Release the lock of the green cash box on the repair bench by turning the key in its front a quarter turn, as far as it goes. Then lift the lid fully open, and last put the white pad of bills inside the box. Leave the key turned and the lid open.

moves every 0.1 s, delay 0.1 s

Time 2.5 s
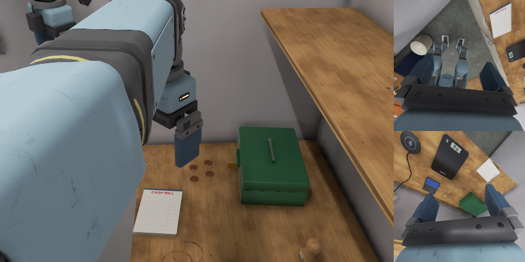C535 R487583357500600500425500566094e478527258 L422587445500600500576500435094e346477459

hold
R500502500 L500502500
R500508500e500508500 L500508500e500508500
R500515500e500516500 L500515500e499516500
R500521500e500521500 L500521500e500521500
R501526500e501521500 L501525500e502523500
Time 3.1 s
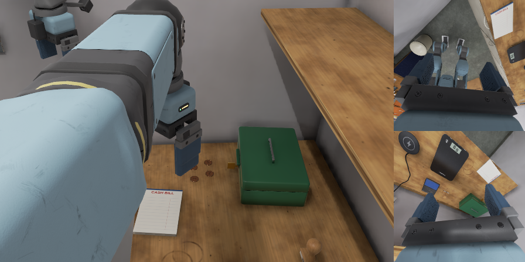C535 R487590357500600500424500566094e478532258 L422595445500600500576500435094e346483459

R500526500e501522500 L500526500e502523500
R500523500e500522500 L500523500e501522500
R500520500e500521500 L500520500e500521500
R500520500e500520500 L500520500e500521500
R500520500e500521500 L500520500e500521500
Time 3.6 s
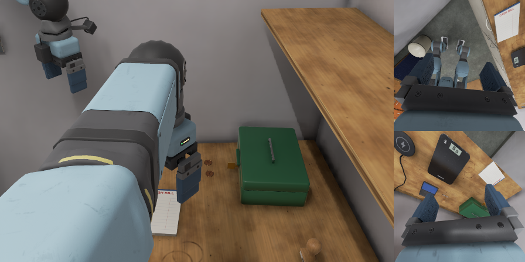C535 R487603357500600500424500566094e478544258 L422608444500600500576500435094e347496459

R500520500e500521500 L500520500e500520500
R500520500e500520500 L500520500e500520500
R500517500e500519500 L500517500e498519500
R500511500e499517500 L500512500e497515500
hold
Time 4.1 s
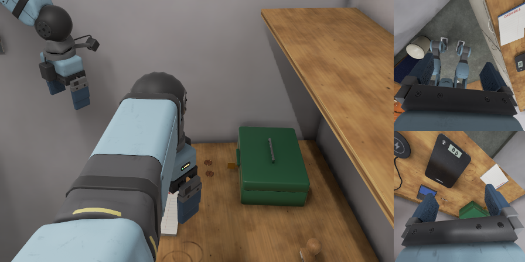C535 R487611357500600500424500566094e478555258 L422616444500600500576500435094e347506459

hold
hold
hold
R500501500
hold
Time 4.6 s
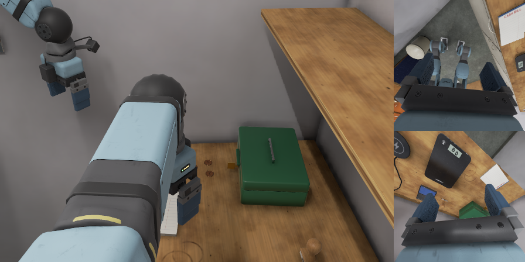C535 R487612357500600500424500566094e478555258 L422616444500600500576500435094e346506459

R500501500
R501501499500501500500
R502502499501502500500
R503503498501503500500e498503496
R504504497501503501500e498503497 L500500500
R504504497501504501500e498506495
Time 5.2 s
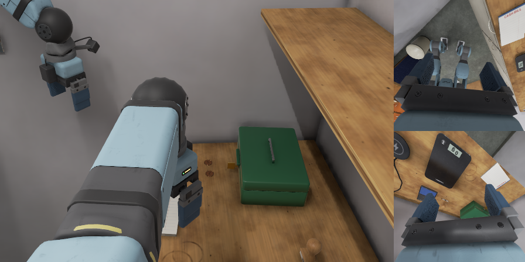C535 R488613356500600501427499568094e477557256 L422616444500600500576500435094e346506459

R505505497502505501500e498509495
R506507496502506501500e498511495
R506509496502507501500e498512494
R506510497502507501500e498512494
R506510498502507501500e498513494
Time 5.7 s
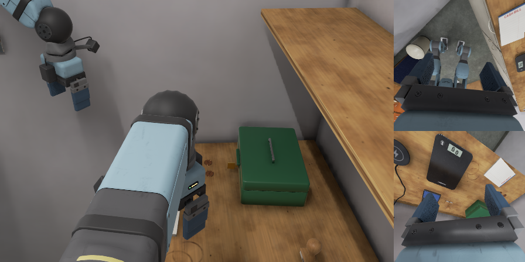C535 R491617354498600505436495576094e476563253 L422616444500600500576500435094e346506459

R506511499502507502500e499516495
R506513500503507502500e499520495
R505515501503507502500e500521498
R504516503503507503500e502521500
R503517506503507503500
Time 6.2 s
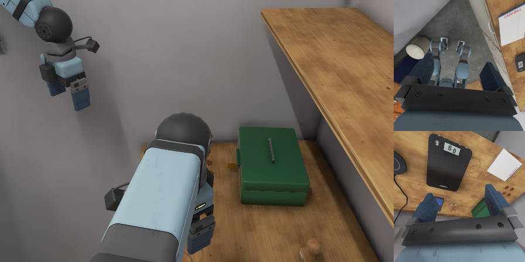C535 R494624354494599511447488584094e476574252 L422616444500600500576500435094e346506459

R503516509503507502500
R502518510502507503500e505522506
R501518513502506503500e506522509
R500517517502505502500e507520510
R498517519502505502500e508519514
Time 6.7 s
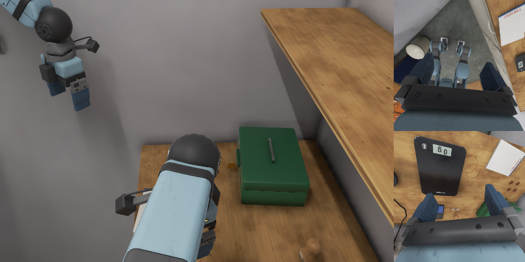C535 R495634361491598516458482589094e479585256 L422616444500600500576500435094e346506459

R497516521502505502500e509517517
R496516523501504502500e510515518
R496515525501503501500e511514521
R495513527501502501500e512510523
R494512528e512509523
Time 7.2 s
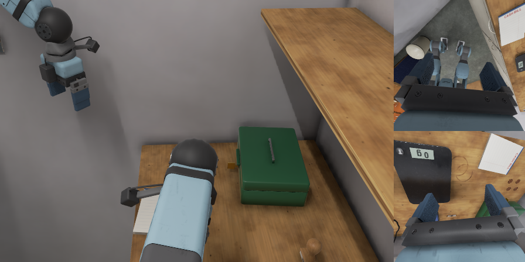C535 R493642373489598518465479591094e484593267 L422616444500600500576500435094e346506459

R495510528500501499500e513504527
R495509528499501498500e513502527
R495506527499501498500e512500527
R495505526498501497500e512496527
R497504525498500496500e512492528
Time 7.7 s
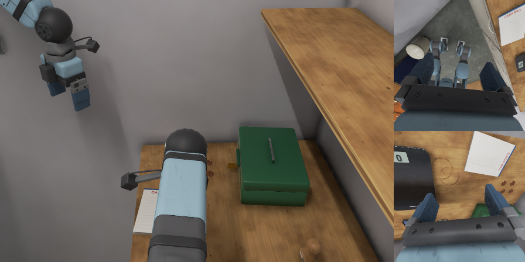C535 R490647389492598516466482592094e491594282 L422616444500600500576500435094e346506459

R498503524498500496500e511490527
R499501522498500495500e510487527
R500499520498500494500e509484525
R502498517498500493500e507485523
R504498516498500493500e506484523
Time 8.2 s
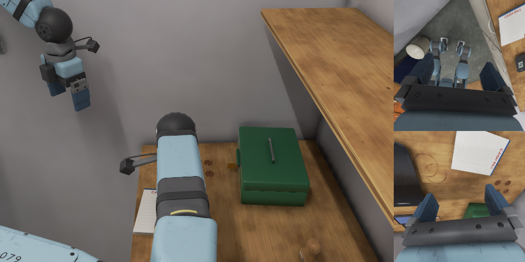C535 R489647400501599513465488593094e496587296 L422616445500600500576500435094e346506459

R505497514498501493500e506479520
R506496512498501493500e504479519 Le499501500
R507494510498501493500e503481518
R508494509498501493500e502480516 Le502498500
R508495507498501493500e501482515 Le500501501
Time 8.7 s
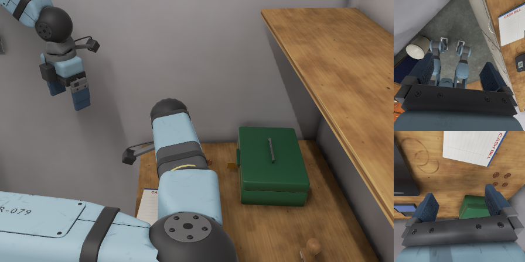C535 R493645407515599509465497594094e498576307 L422616445500600500576500435094e346506459

R509494506498501494500e501482511
R509493505499501494500e500483510
R508494504499501494500e500485508
R507494502499501495500e499485509
R507495502499501496500e499486507
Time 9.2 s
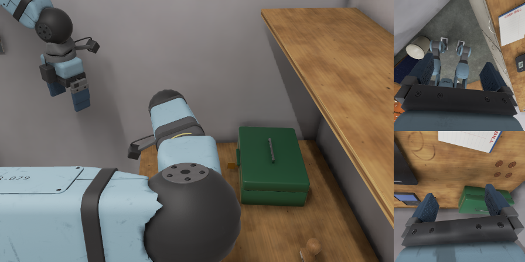C535 R497642410526596506467503594094e498567313 L422616445500600500576500435094e346506459

R506496502499501497500e499491506
R504497501499500498500e500495502
R503497500500500498500e500497500
Re500498500
hold
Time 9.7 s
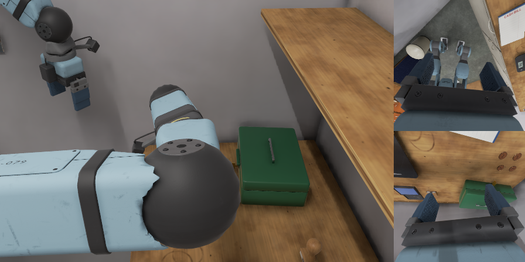C535 R500640410531595505468505595094e498564314 L422616444500600500576500435094e346506460

hold
hold
R503504512500503498460
R507509526501506497460
R509513538502508495460
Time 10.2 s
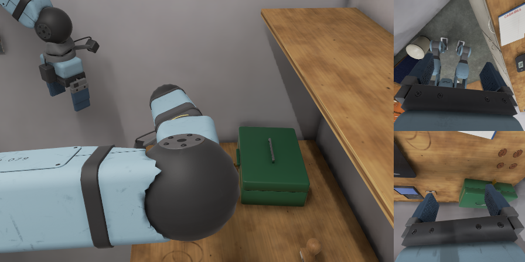C535 R502643418534594504474505596080e498565321 L422616444500600500576500435094e346506459

R511515545503510494460
R511515548503511493460e493506555
R511515548503511493470
R511515548503511493500
R511515546503511494500
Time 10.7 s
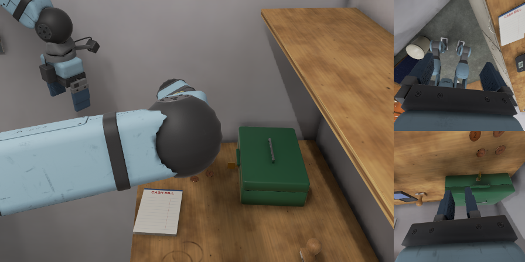C535 R508651444546589500495503600024e494570349 L422616445500600500576500435094e346506459

R510513538503509495500
R507509527502506496500
R503504514
hold
hold
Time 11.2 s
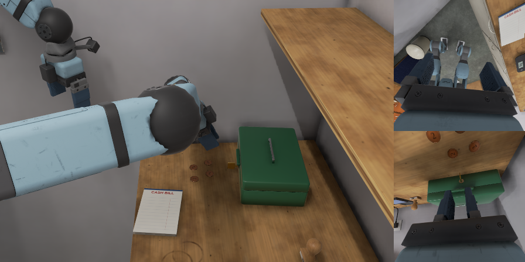C535 R510655454550587498503501600024e488575363 L422616445500600500576500435094e346506460

hold
hold
hold
R506509500500500500491 L500500500
R513518499
R517525499
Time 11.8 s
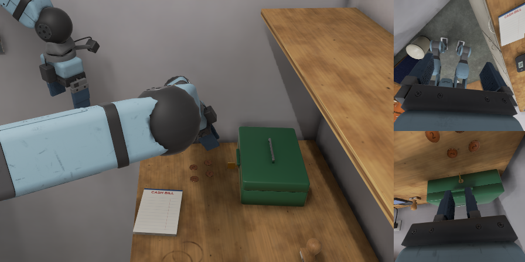C535 R513659453550587498503501600014e488578363 L422616445500600500576500435094e346506460

R518527500
R517529500
R516527500
R513522499
R509516499
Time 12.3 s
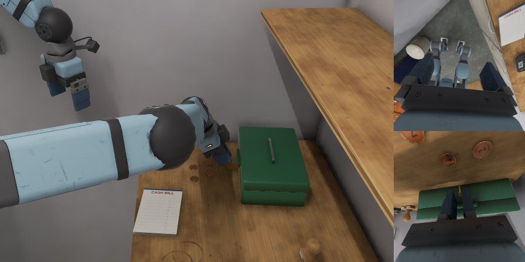C535 R521672453550587498503501600015e486588366 L422616445500600500576500435094e346506460

R505509500
R503505500
hold
hold
R500500500
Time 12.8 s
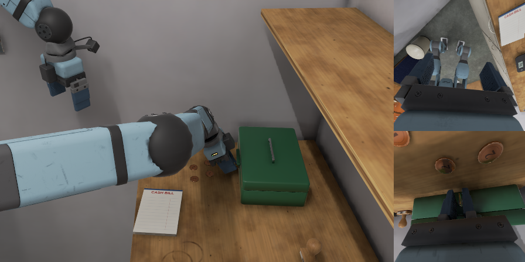C535 R523676453550587498503500600015e486590367 L422616445500600500576500435094e346506460

hold
R500500500501502499500
R500500500504507498500
R500500500507513497500
R500500500509515496500
R500500500510515495500
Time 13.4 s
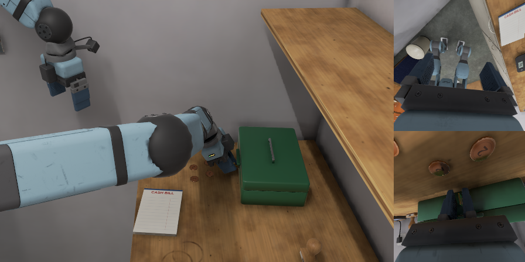C535 R523676453553585498519491598015e485590367 L422616445500600500576500435094e346506460

R501500500510515495500
R500500500510515495500
R500500500510515496500
R500500500510515496500
R500500499511515495500
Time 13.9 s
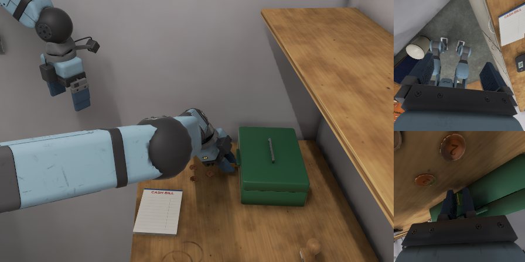C535 R524676454560580498544470585015e485592367 L422616445500600500576500435094e346506460

R500500499511514495500
R501501499511514496500
R501501499511514496500
R500501498511514496500
R500501498512514495497
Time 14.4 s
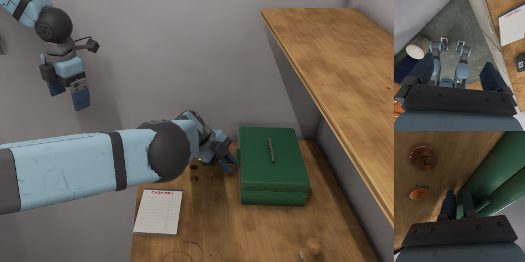C535 R524675454566575498560449562015e485594367 L422616445500600500576500435094e346506460

R500501499512514495500
R500501499512514496497
R500501499512513496500
R500501499512513496500
R500502499513513496500e499503501
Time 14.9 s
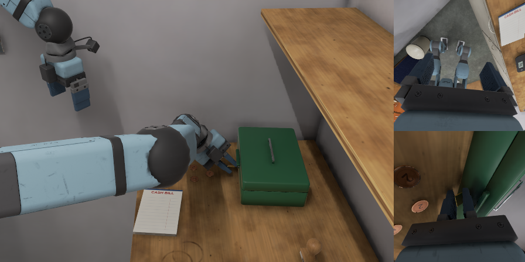C535 R524675454572569498566432531015e484596367 L422616445500600500576500435094e346506460

R499502499513513496500
R499502500513513496500
R499502500513513497500
R499502500514512498500
R499501500513511499500
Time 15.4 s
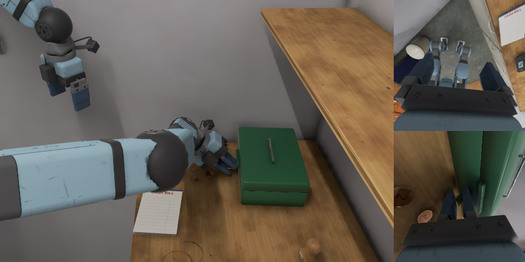C535 R524675453577564497564423496014e484599367 L422616445500600500576500435094e346506460

R500502500508507500497
hold
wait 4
R501502500501500501510
R501502500500500501509
hold
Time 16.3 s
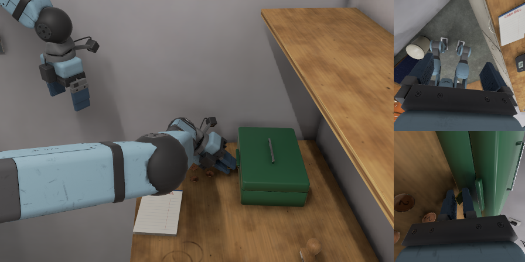C535 R524675453577564497563423487020e484599366 L422616445500600500576500435094e346506460

hold
R497498500
R492493500
R490488498498498499510
R492483494493494497500
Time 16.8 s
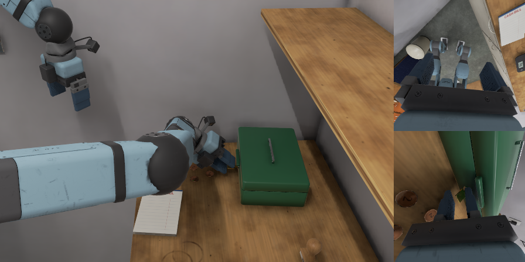C535 R521672453578563497563423491025e485598365 L422616445500600500576500435094e346506460

R498479490492493496536
R505478485496497495500
R510482482499500495500
R514489483
R516496488
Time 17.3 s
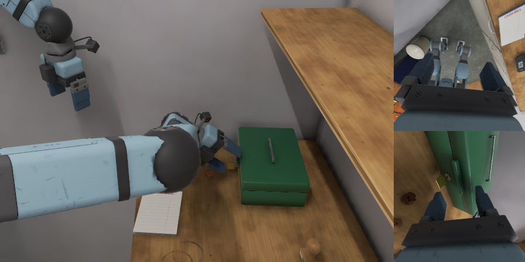C535 R526663445582557497557418498060e490590358 L422616445500600500576500435094e346506460

R517502492
R515504496
R513503498
R508501499
hold
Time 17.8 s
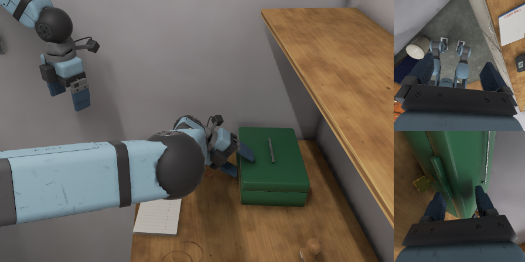C535 R532664443582557497557418498060e490591356 L422616445500600500576500435094e346506460

hold
R500500500
hold
R501498500
R501493500
R502487500
R502482500
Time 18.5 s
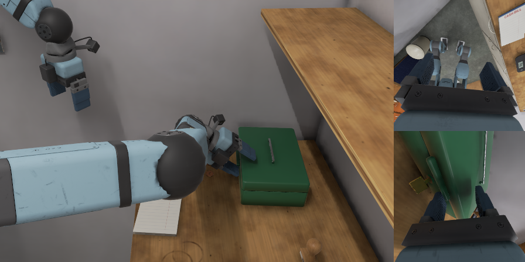C535 R532662443582557497557418498060e491589355 L422616445500600500576500435094e346506460

R505476500
R509470500
R513466500e503479494
R517463499
R519465499500500499493
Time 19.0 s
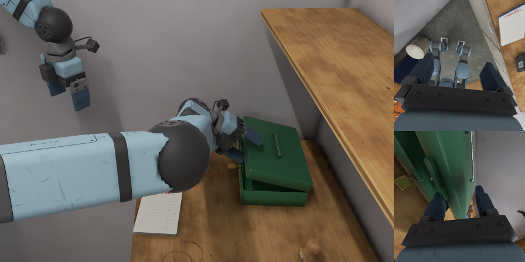C535 R537645443582558497558418498060e493580352 L422616445500600500576500435094e347506460

R520468499
R523472499500500500478
R525476499
R527482499500500500487
R530486499
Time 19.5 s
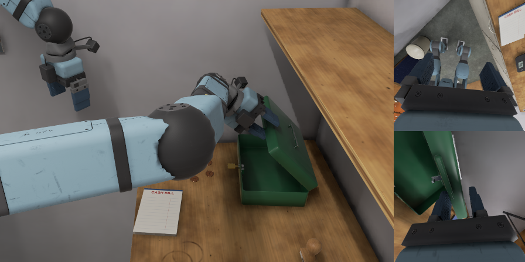C535 R548632442582558497558418499029e494575350 L422616445500600500576500435094e347506460

R533489499500500499495
R538491498
R541493498500500500500
R541496498
R537499499
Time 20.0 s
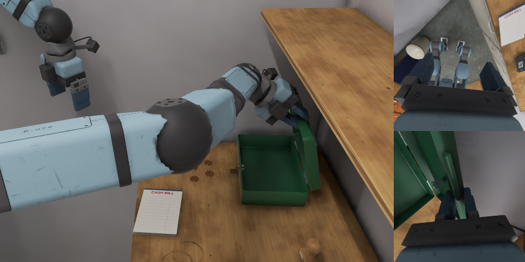C535 R569626442582558497558418498020e492576355 L422616445500600500576500435094e347506460

R532502499
R526503499
R520504499
R514504500
R509503500
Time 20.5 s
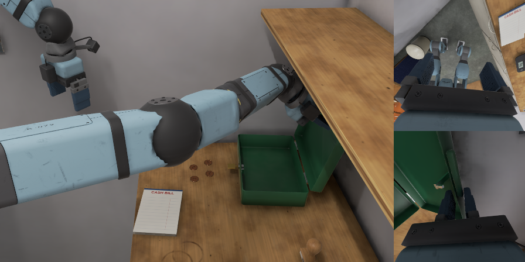C535 R584627441582557497557418498021e487582364 L422616445500600500576500435094e347506460

R505502500
hold
hold
hold
R496497501500500500509
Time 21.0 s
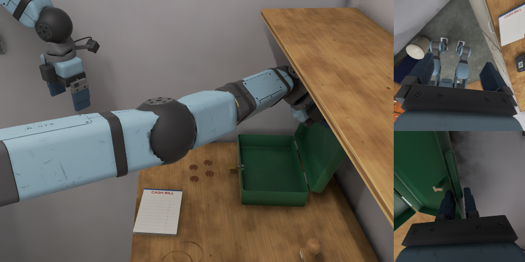C535 R586628441582557497557418498020e487583366 L422616445500600500576500435094e347506460

R491494501
R486491501
R480490500500500501534
R471494499500500504500
R462499499500500508500
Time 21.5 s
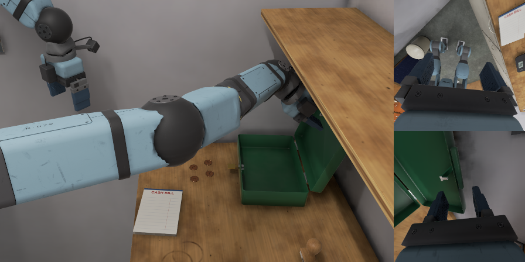C535 R576624441581559497559419498060e491577357 L422616445500600500576500435094e347506460

R455503497501501511500
R450505494501501512500
R448507491500500513500
R448508490500500513500
R449510489501501513500
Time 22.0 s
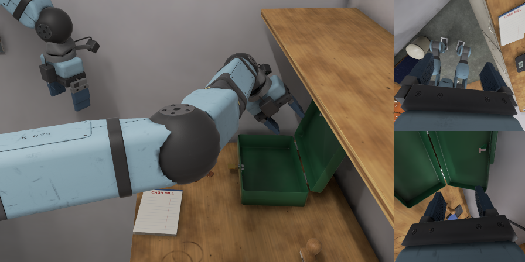C535 R549627437566575498575434498060e496573343 L422616445500600500576500435094e347506460

R450511489501501513500
R450512488500500513500
R449514487500500513500e503501483 Le500500500
R450515486501501513500
R451515486501501513500
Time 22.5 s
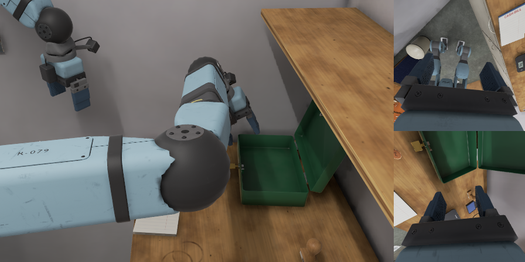C535 R522633430547588498588452496060e498574332 L422616445500600500576500435094e347506460

R451517487500500514500
R451518486500500514500
R452519486500501513500
R453521485500501513500
R453524486501500513500e500512491
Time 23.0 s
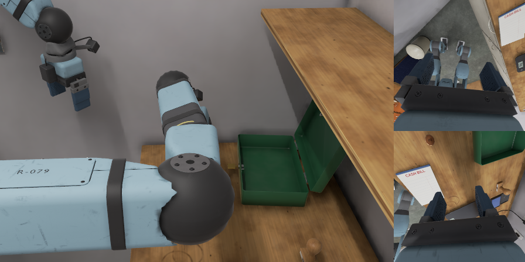C535 R493644421523597499597477495060e498580325 L422616445500600500576500435094e347506460

R455527487501500513500e500511491
R459531487500500513500
R465535489500500513500
R476533492501501511500
R487526496501501507500
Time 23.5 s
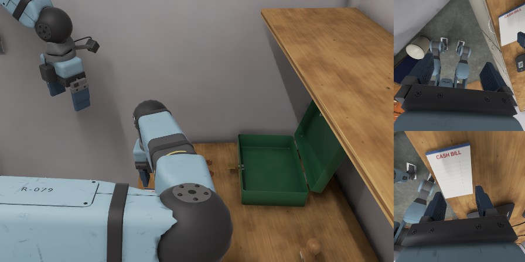C535 R475661415502600500600498494060e498588321 L422616445500600500576500435094e347506460

R495514498500500504500
R499504500
hold
hold
R501510500
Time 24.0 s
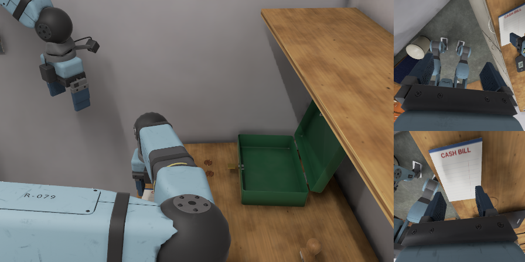C535 R475663415500600500600500495060e498590321 L422616445500600500576500435094e347506460

R502521500
R502529500
R502531500
R501525500
R500517500
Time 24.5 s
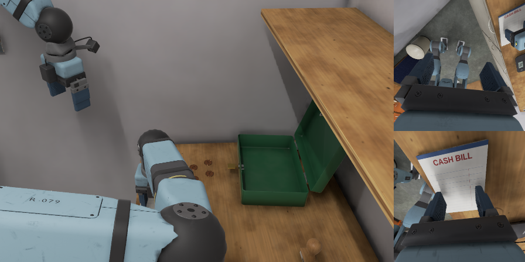C535 R476678415500600499600500495060e497596323 L422616445500600500576500435094e347506460

R500510500
R500506500
R500504500
hold
hold
R494504499500498500500
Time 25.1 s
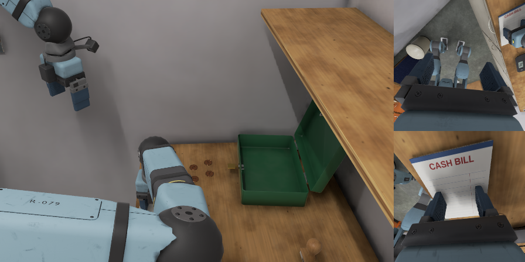C535 R476679415500600500600500495060e496598324 L422616444500600500576500435094e347506460

R487504499500495500500e500499504
R482504499500493500500
R479504498500493500500
R481504498500494500500
R487504498500495500500
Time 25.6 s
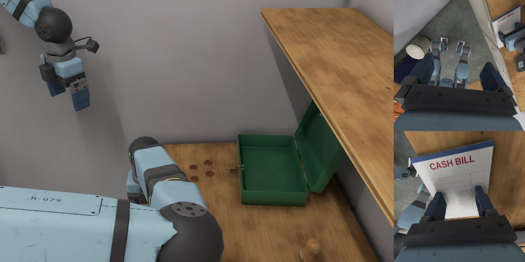C535 R468679414500600500600500504059e496597326 L422616445500600500576500435094e347506460

hold
R498504499
hold
hold
R499498499500500496500
R499492499500500492481
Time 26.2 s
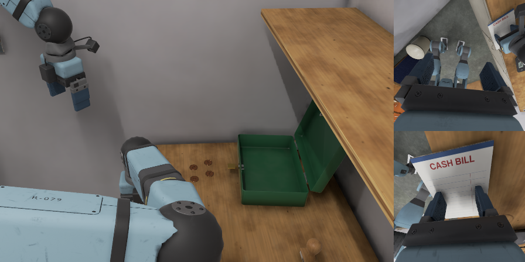C535 R466679414501600500600499508059e496597326 L422616445500600500576500435094e347506460

R496490500501500487500
R493493500501500484500
R490496500501500483500
R490497500501500482500
R490498500501500482500
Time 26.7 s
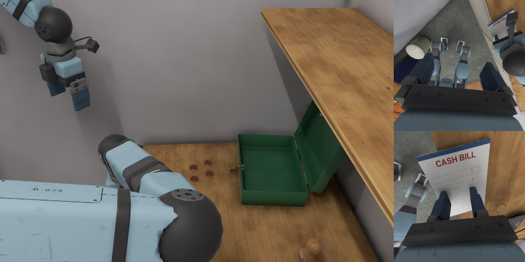C535 R462675414531595502595469507040e496596333 L422616445500600500576500435094e347506460

R489499500501500483500
R489499500501500483500
R489500499501500482500e494503526
R489501499501500482500
R490501500501500483500
